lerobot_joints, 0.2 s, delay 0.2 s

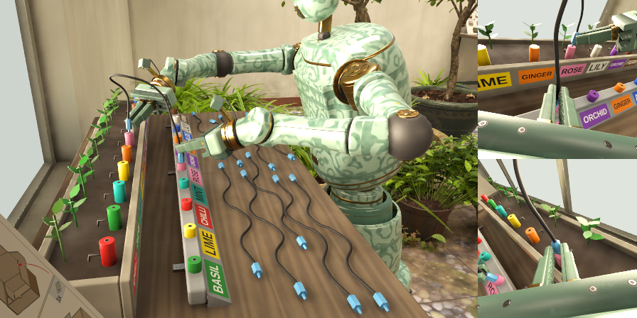R joints 108 1 -85 64 76 -39 33, 727 170 126, 56 69 -46, 77 -64 0, 12. L joints 79 83 -67 124 54 -22 42, 608 285 91, 82 -46 -34, -50 -87 -1, 7. Torso joints 137. Base. Camera 647 1224 437, -17 -91 -37, -98 18 1
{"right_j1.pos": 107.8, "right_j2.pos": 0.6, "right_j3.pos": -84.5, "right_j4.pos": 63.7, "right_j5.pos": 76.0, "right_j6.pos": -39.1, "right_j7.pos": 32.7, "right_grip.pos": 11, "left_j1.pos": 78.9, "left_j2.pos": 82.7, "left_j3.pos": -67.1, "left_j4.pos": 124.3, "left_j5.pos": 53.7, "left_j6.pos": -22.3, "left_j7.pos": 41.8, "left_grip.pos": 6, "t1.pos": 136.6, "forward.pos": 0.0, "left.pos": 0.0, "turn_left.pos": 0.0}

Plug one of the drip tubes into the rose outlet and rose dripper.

{"right_j1.pos": 107.6, "right_j2.pos": 0.0, "right_j3.pos": -84.6, "right_j4.pos": 62.4, "right_j5.pos": 76.9, "right_j6.pos": -39.2, "right_j7.pos": 31.5, "right_grip.pos": 0, "left_j1.pos": 82.2, "left_j2.pos": 81.8, "left_j3.pos": -73.0, "left_j4.pos": 123.0, "left_j5.pos": 53.4, "left_j6.pos": -22.8, "left_j7.pos": 42.3, "left_grip.pos": 8, "t1.pos": 136.9, "forward.pos": -0.2, "left.pos": 0.0, "turn_left.pos": 0.0}
